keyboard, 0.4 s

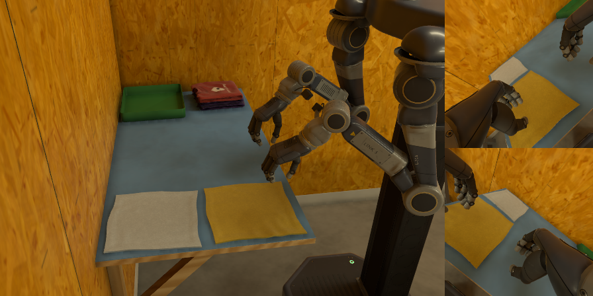R 137 637 1148, 0 99 -11, -96 -3 -28, 30, tips 15 24 124, 21 70 126, 4 70 126, -13 70 122, -27 71 109. L 159 637 955, -3 99 11, 100 4 -7, 30, tips 15 -24 124, 21 -69 125, 4 -69 125, -13 -70 122, -28 -72 109. Base. Camera 1564, 0 50 87, 100 1 0

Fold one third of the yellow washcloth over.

L> x1 B -3 64 1.2
